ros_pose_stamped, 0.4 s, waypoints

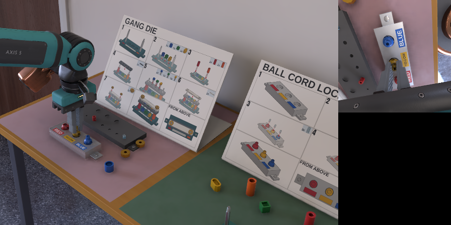R 514 -130 49, -3 2 -100, -96 29 4, 10. Camera -413 -825 837, 77 35 -54, 43 -90 3
pose: {position: {x: 0.5140, y: -0.1300, z: 0.0493}, orientation: {x: 0.596, y: -0.803, z: -0.016, w: 0.009}}
gripper: {position: 0.0096}

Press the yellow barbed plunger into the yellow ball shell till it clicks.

pose: {position: {x: 0.5157, y: -0.1302, z: 0.0441}, orientation: {x: 0.595, y: -0.801, z: -0.049, w: 0.034}}
gripper: {position: 0.0000}
